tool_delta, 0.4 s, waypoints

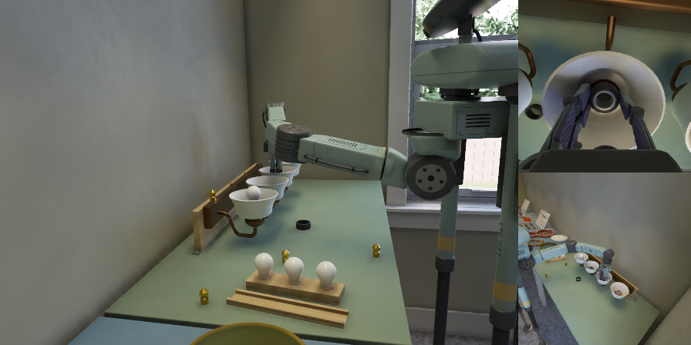R 55 334 1457, 0 100 0, 16 0 99, 47. Base. Camera 454, -1 21 98, 100 5 0

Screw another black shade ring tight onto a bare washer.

R500499500500500611491 B500500500
